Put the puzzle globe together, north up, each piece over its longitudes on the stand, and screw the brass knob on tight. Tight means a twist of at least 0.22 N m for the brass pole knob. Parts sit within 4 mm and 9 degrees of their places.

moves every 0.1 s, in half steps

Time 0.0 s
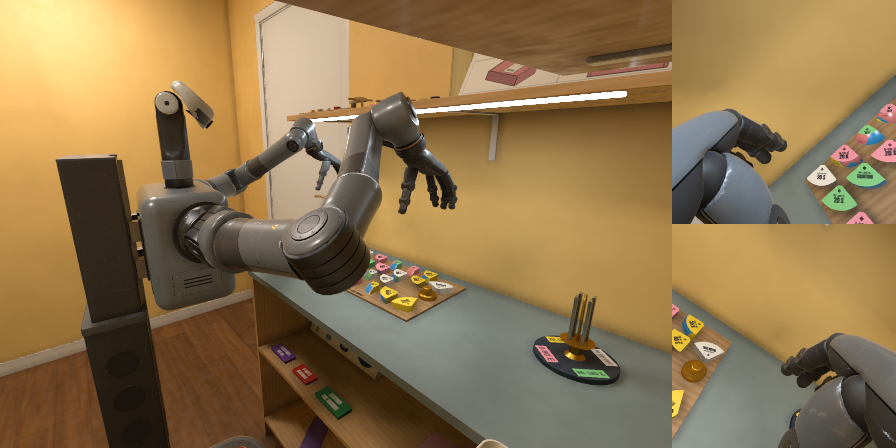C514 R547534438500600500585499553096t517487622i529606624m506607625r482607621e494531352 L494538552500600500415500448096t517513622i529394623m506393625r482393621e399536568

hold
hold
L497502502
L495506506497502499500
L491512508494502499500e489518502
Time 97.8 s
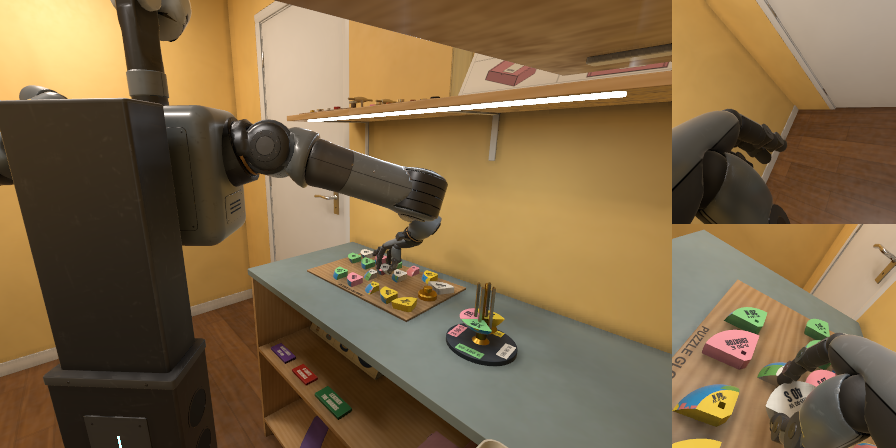C514 R541602507488599500452494588061t518545620i528592625m506653601r483593621e536525408 L307518512501600500494500400096t517513622i529394623m506393625r482393621e285512411

Re471566486
R500500500e465568492
R500498500e460568498
Re457568505
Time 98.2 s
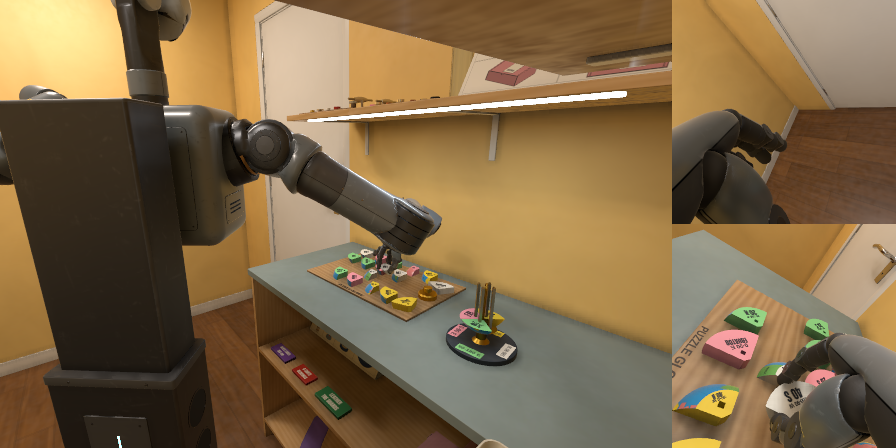C514 R541602507488599500452494588061t518545620i528592625m506653601r483593621e529540406 L307518512501600500494500400096t517513622i529394623m506393625r482393621e285512411

Re459560511
hold
R501500502
hold
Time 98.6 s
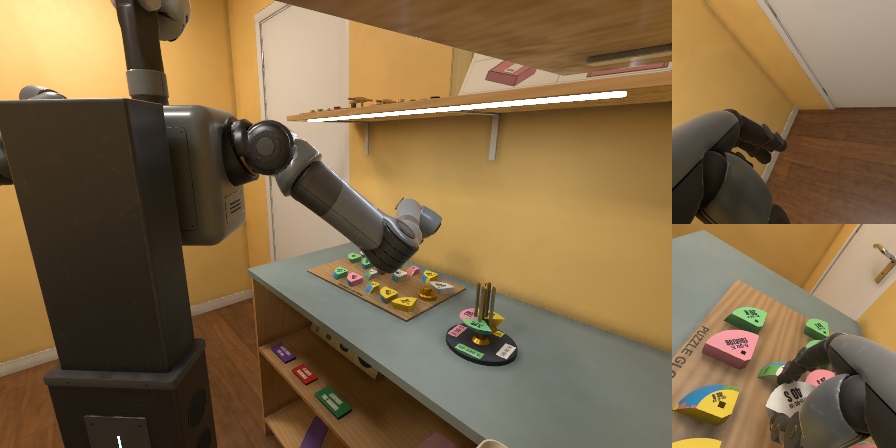C514 R541602507488599500452494588061t518545620i528592625m506653601r483593621e523548408 L307518512501600500494500400096t517513622i529394623m506393625r482393621e285512411

hold
R503494493500510500500
R509490484500522500500e488506469
R517482471500538500500
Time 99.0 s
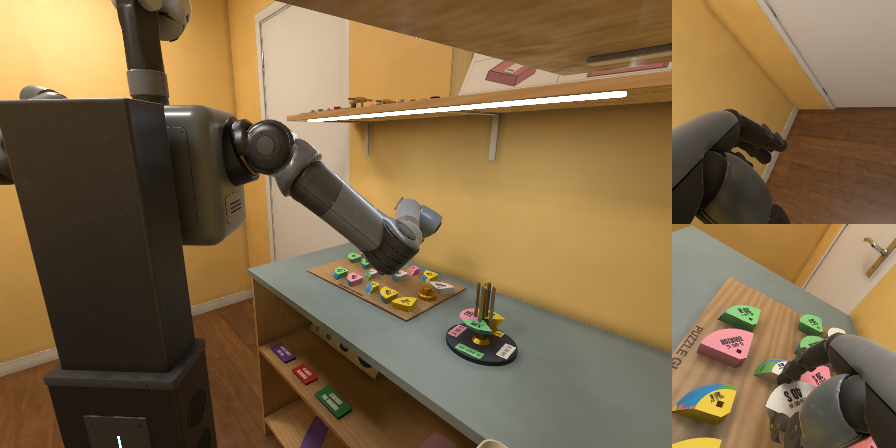C514 R542601505488599501460494591061t518545620i528592625m506653601r483593621e522548404 L307518513501600500494500400096t517513622i529394623m506393625r482393621e285512411

R523474460499552498500
R531468450499566498500
R535464445501576497500e453512421
R535462442499582498500e442522433
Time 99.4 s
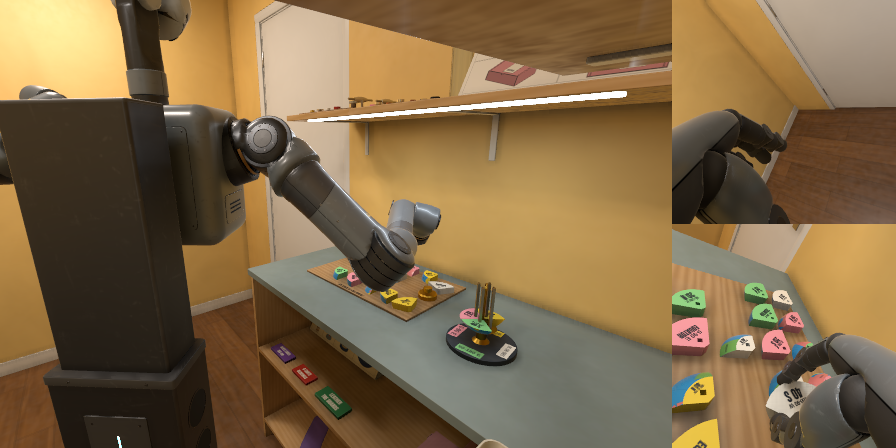C514 R549595495491599506507495600061t518545620i528592625m506653601r483593621e515550388 L307518512501600500494500400096t517513622i529394623m506393625r482393621e285512411

R534460443500582500500e440526452
R535462445500582500500e441530470
R536462443497582499500e444534490
R536464443497580499500
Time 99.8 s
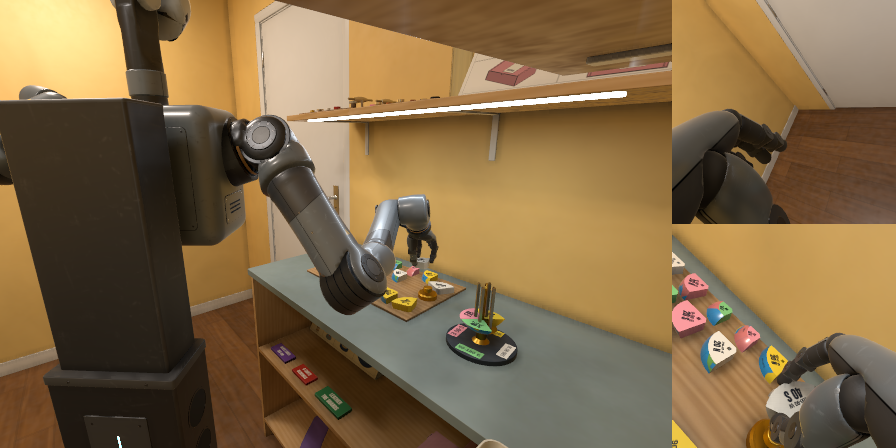C514 R557586482496599510564495576061t518545620i528592625m506653601r483593621e502556380 L307518512501600500494500400096t517513622i529394623m506393625r482393621e285512411

R537464445497580499500
R536464443497582499500
R537462445498582501500
R537464445498582501500
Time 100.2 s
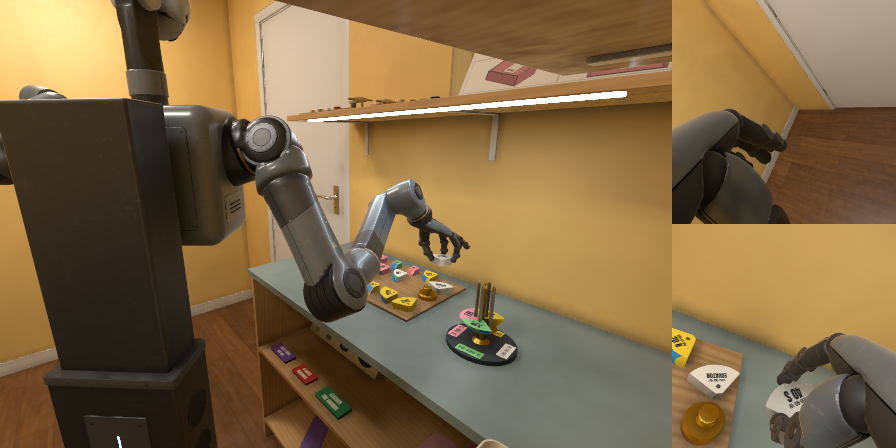C514 R566577470502599511597495524061t518545620i528592625m506653601r483593621e496562386 L307518512501600500494500400096t517513622i529394623m506393625r482393621e285512411

R536468446497580502500e514514551
R537474445497582502500e523508555
R537478445497582502500
R537488445497580502500
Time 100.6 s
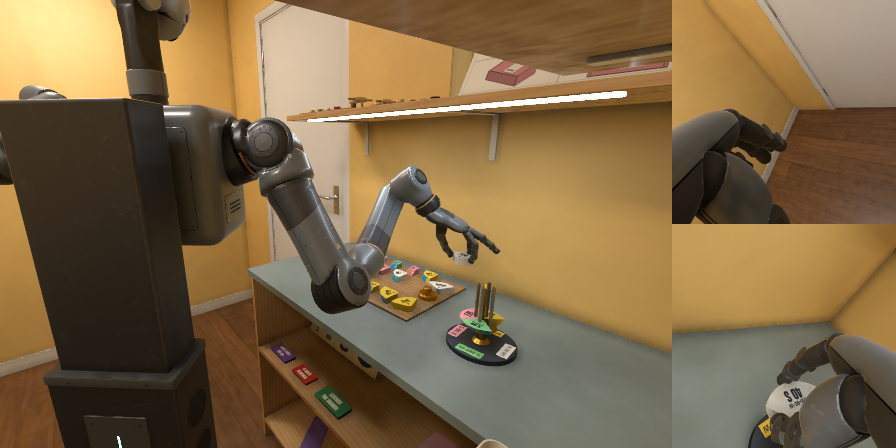C514 R574571457507599507593496463061t518545620i528592625m506653601r483593621e499565397 L307518512501600500494500400096t517513622i529394623m506393625r482393621e285512411

R539494447497580502500
R539496447498580501500e501514614
R539498447498580501500e481514656
R534504450498580504500e491492657
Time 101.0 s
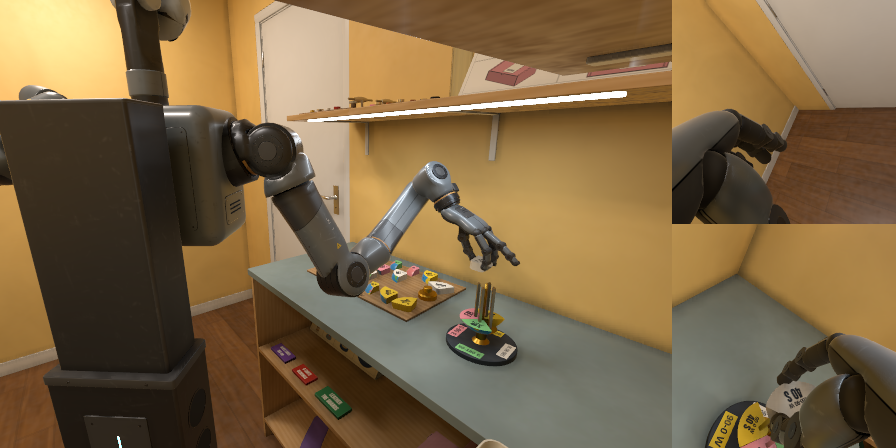C514 R583569444510599502555497416061t518545620i528592625m506653601r483593621e500567420 L307518512501600500494500400096t517513622i529394623m506393625r482393621e285512411

R532504451498580504500e515466631
R532506451499576503500e532452602
R531508454499568503500e540444579
R523508467499550503500e536452555
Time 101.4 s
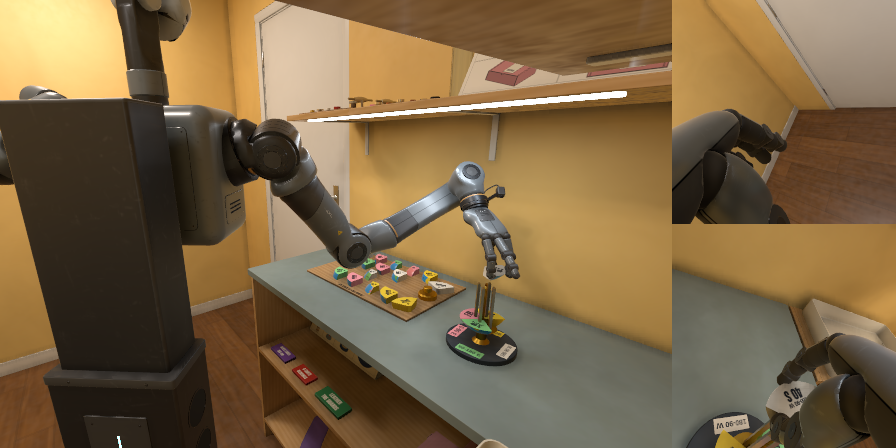C514 R590570432508600497500497400061t518545620i528592625m506653601r483593621e505558444 L307518512501600500494500400096t517513622i529394623m506393625r482393621e285512411

R516508481499534503500e527462535
R507508493500518500500e513478523
R502506499e503490515
R500504500500502500500e498496508
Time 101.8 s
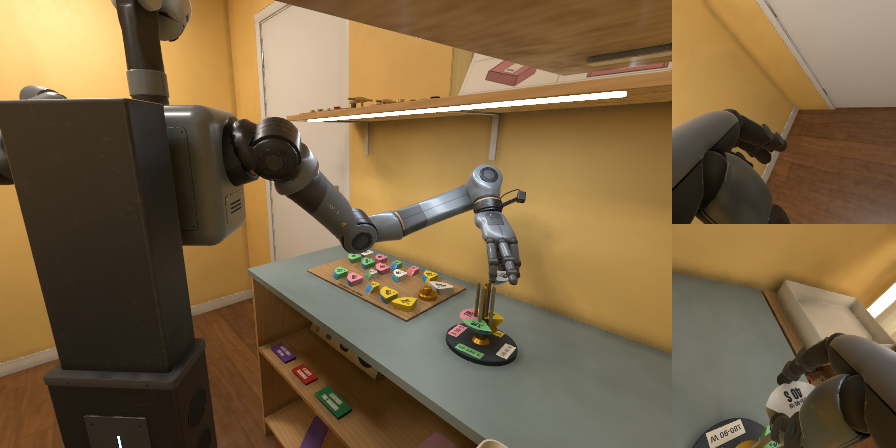C514 R592572430506600496484497401061t518545620i528592625m506653601r483593621e509552449 L307518513501600500494500400096t517513622i529394623m506393625r482393621e285512411

hold
hold
R500504500497498499500
R498508501493498497500e490504507
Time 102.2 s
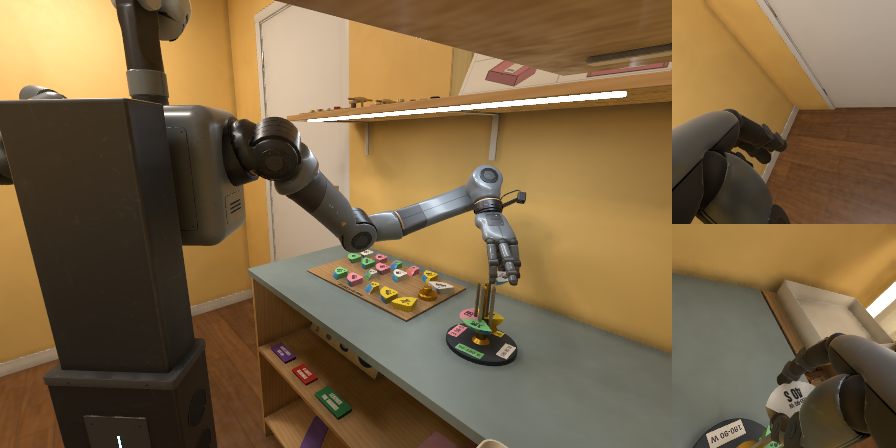C514 R592572429507600495484496401061t518545620i528592625m506653601r483593621e508552449 L307518512501600500494500400096t517513622i529394623m506393625r482393621e285512411

R497512502492498496500e486504512
R498514501492498496500e487504509
R500512500e491502508
R500512500e494498509
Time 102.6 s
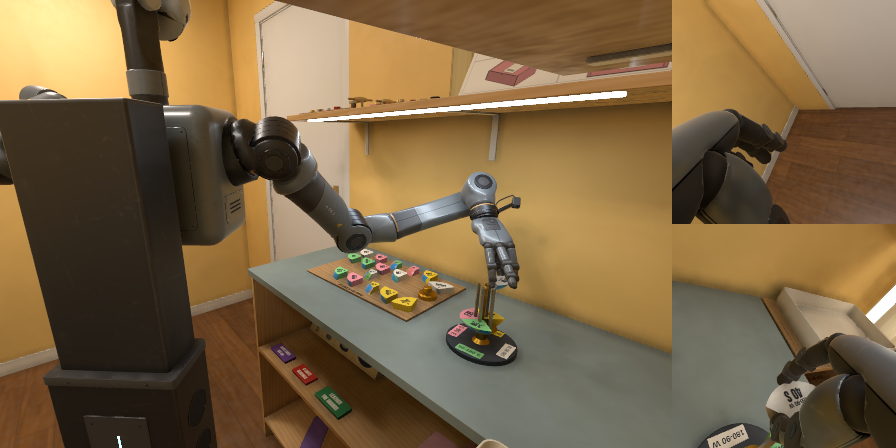C514 R592575430509599490485492402061t518545620i528592625m506653601r483593621e506553452 L307518512501600500494500400096t517513622i529394623m506393625r482393621e285512411

R500516500e494498509
R500522500500502500500e494498509
R500534500e494498512
R500546500500502500500e492496513
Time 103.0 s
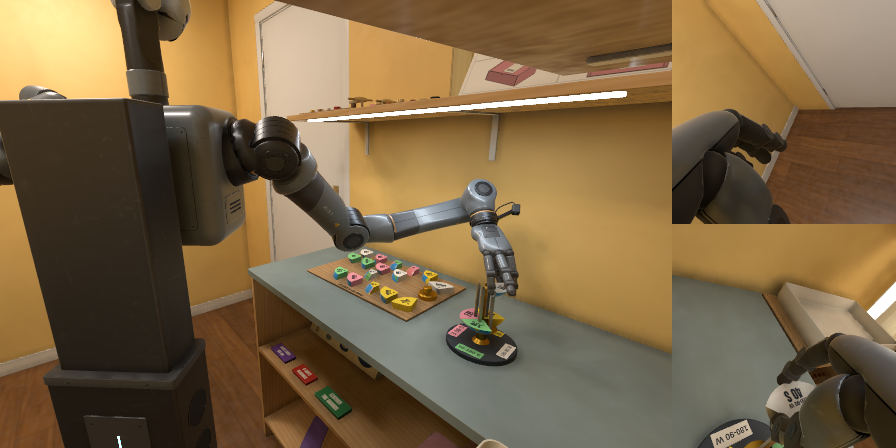C514 R592580430509599490484492402061t518545620i528592625m506653601r483593621e504552454 L307518512501600500494500400096t517513622i529394623m506393625r482393621e285512411

R500552500e493500505
R500552500500502500500
R499544498
R501534497500502500500
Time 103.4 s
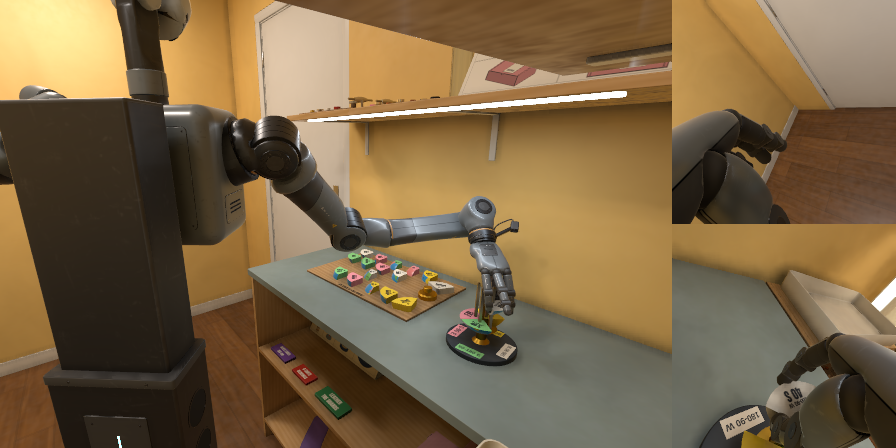C514 R592591430509599490482492402061t518545620i528592625m506653601r483593621e503553454 L307518512501600500494500400096t517513622i529394623m506393625r482393621e285512411

R500522500
R500512500
hold
hold
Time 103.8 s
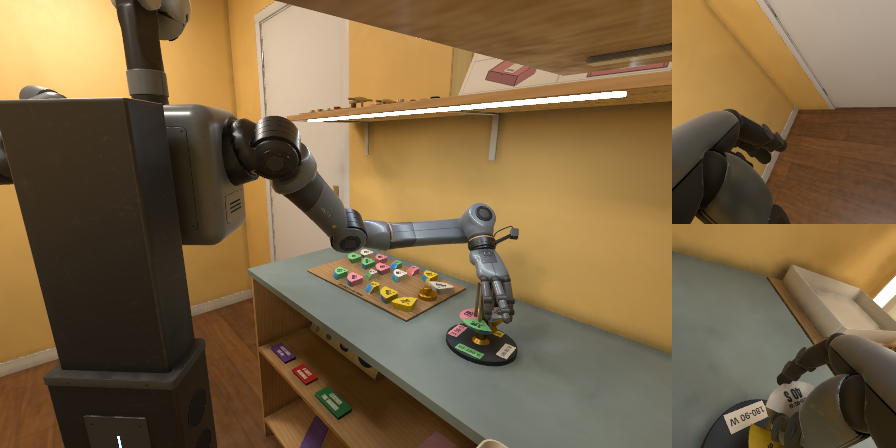C514 R592595429509599490482492402061t518545620i528592626m506653601r483593621e503553453 L307518512501600500494500400096t517513622i529394623m506393625r482393621e285512411

hold
Rt499486503i500499501r499509500
Rt499478504i499495502r499512499
Rt499473503i499493502r499514497
Rt500494501i499495502r499510498
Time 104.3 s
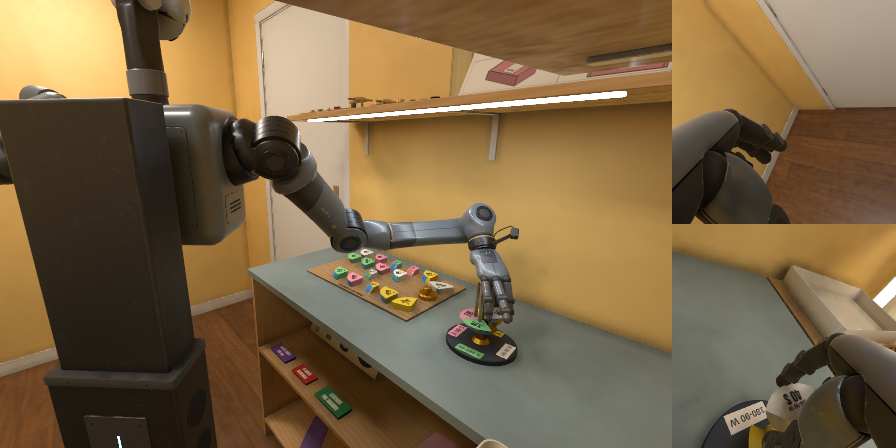C514 R592595429509599490482492402079t517526624i527590627m506653601r482604620e503553453 L307518512501600500494500400096t517513622i529394623m506393625r482393621e285512411

Rt500508499i500500501r500501500
Rt500514499i501509498r500496502
Rt500510499i501512497
Ri501507498r500497501
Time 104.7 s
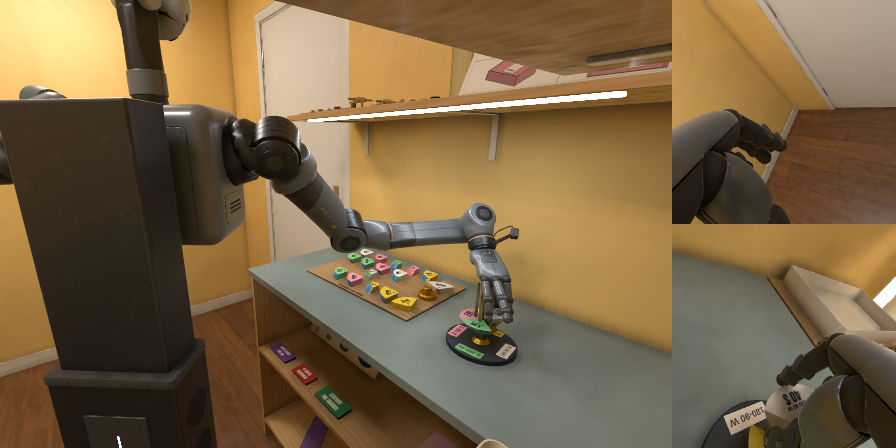C514 R592595429509599490482492402073t517534623i528595627m506653601r482605621e503553453 L307518512501600500494500400096t517513622i529394623m506393625r482393621e285512411

Ri501507498
Ri501505498
Ri501505498
hold
Rr501493500
Rr501489501
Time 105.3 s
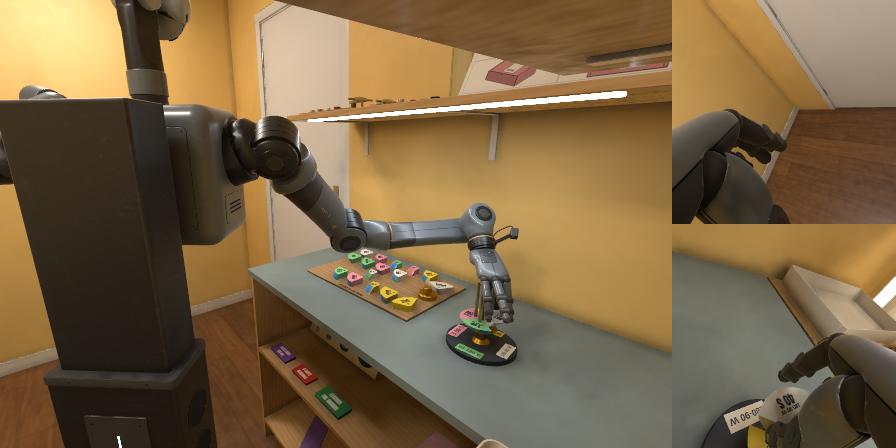C514 R592595430509599490482492402073t517536623i528598626m506653601r482602621e503553453 L307518512501600500494500400096t517513622i529394623m506393625r482393621e285512411

Rr501489501
Rr501491500
Rr501491499
Rr501492499
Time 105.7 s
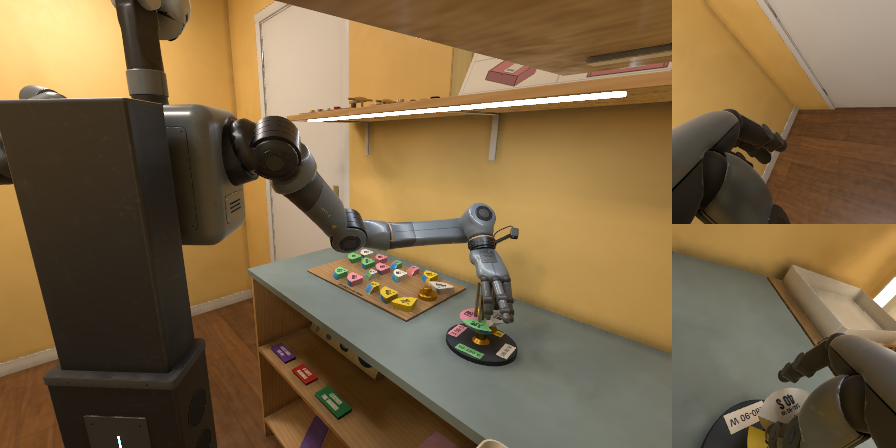C514 R592595429509599490482492402072t517536623i528598626m506653601r484588621e503553453 L307518512501600500494500400096t517513622i529394623m506393625r482393621e285512411

Rr501494498
Rr500498499
Rr500504500
Rr499509501
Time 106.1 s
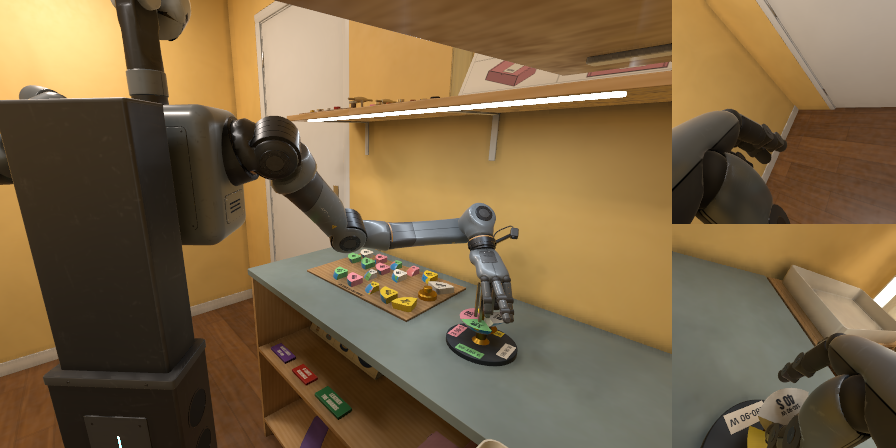C514 R592595429509599490482492402072t517536623i528598626m506653601r484586620e503553453 L307518512501600500494500400096t517513622i529394623m506393625r482393621e285512411

Rr499510501
Rr499509500
Rr499506501
Rr500498501
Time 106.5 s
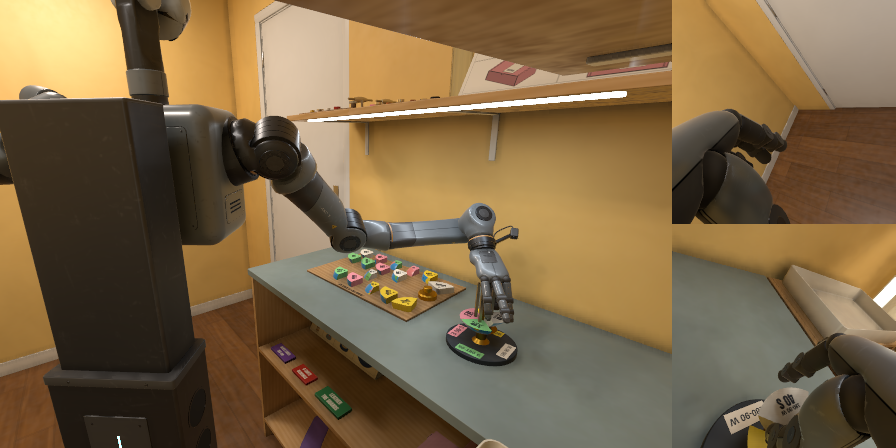C514 R592595429509599490482492402072t517537623i528598626m506653601r483597621e503553453 L307518512501600500494500400096t517513622i529394623m506393625r482393621e285512411

R502500499501500504500r501494500
R502500499501502509500r501493500
R501500497503502515500r500495499
R501500497505502521500i501505499r500498500
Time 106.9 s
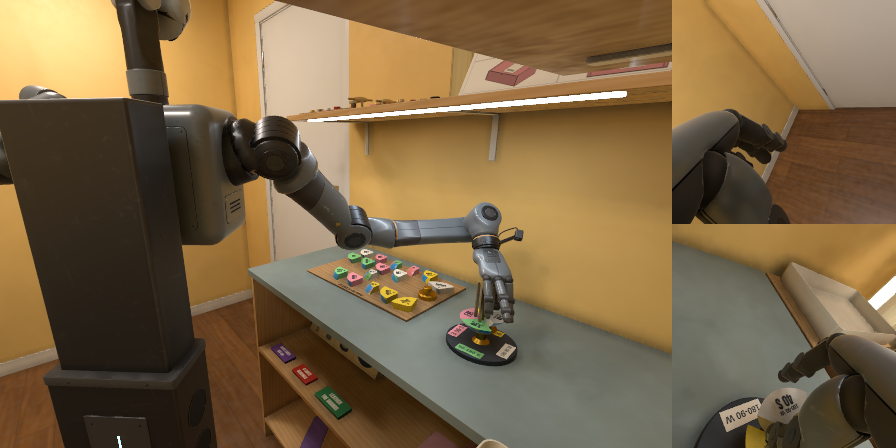C514 R592595429500600492482492402072t517537623i528598626m506653601r484589621e507551453 L307518512501600500494500400096t517513622i529394623m506393625r482393621e285512411

R502500496504502524500
R502500496504502524500
R502500496506502523500t500499501i500499500
R501500494505502521500i500499500
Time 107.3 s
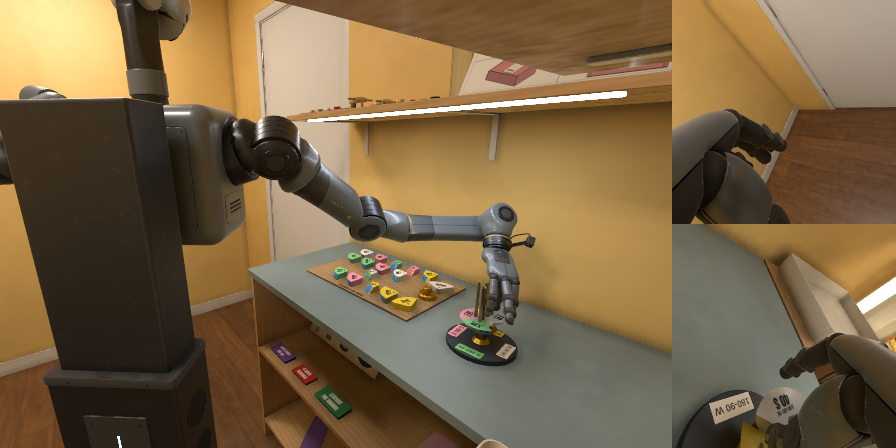C514 R592595429482598495482492402075t517536624i529601625m506653601r484589621e515545450 L307518512501600500494500400096t517513622i529394623m506393625r482393621e285512411

R501500494504500517500
R501500497504500512500
hold
hold
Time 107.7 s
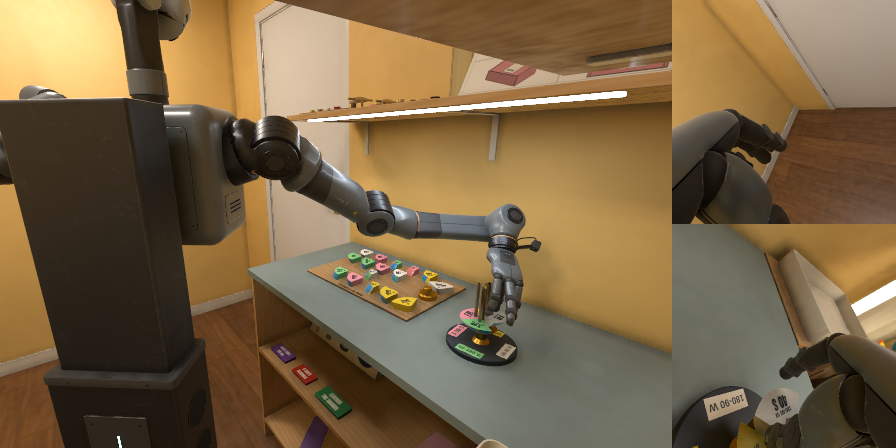C514 R592595428475597497482492402075t517535624i529601625m506653601r484589621e520541448 L307518512501600500494500400096t517513622i529394623m506393625r482393621e285512411

hold
R500502500
R500504500
R502506499
R502506499
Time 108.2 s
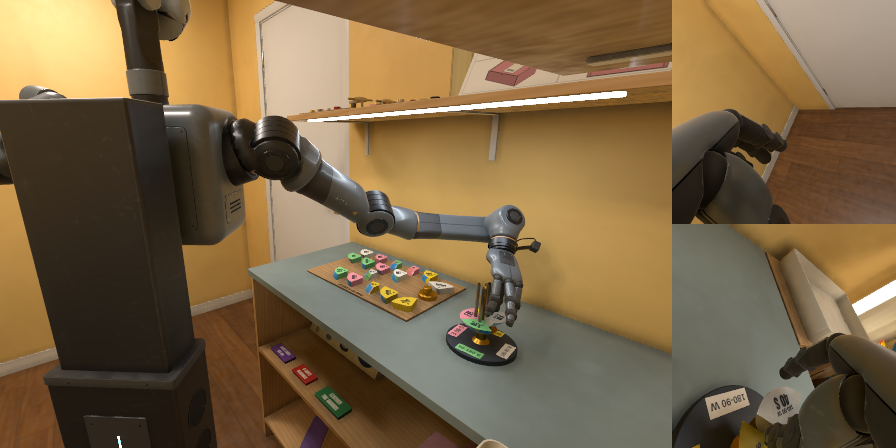C514 R592596428475597497482492402075t517535624i529601625m506653601r484589621e520541448 L307518512501600500494500400096t517513622i529394623m506393625r482393621e285512411

R500504500
R498504501
R500504500
R500504500
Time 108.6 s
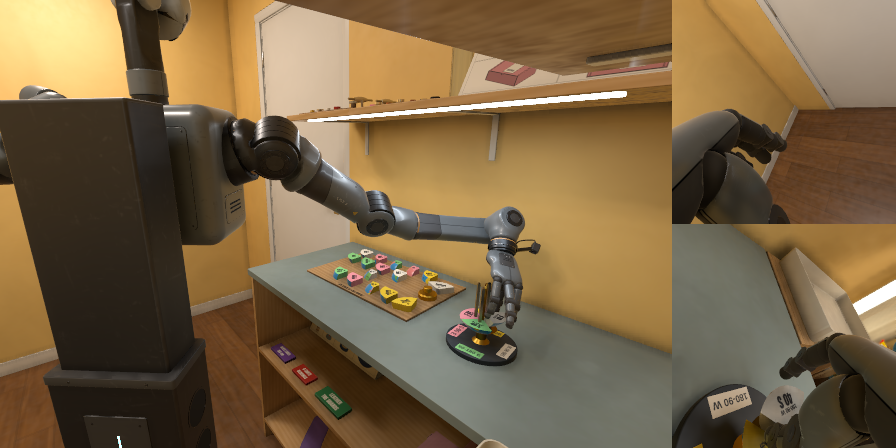C514 R592596428475597497482492402075t517535624i529601625m506653601r484589621e520541448 L307518512501600500494500400096t517513622i529394623m506393625r482393621e285512411

hold
hold
hold
R501500497
R501500497500502500500
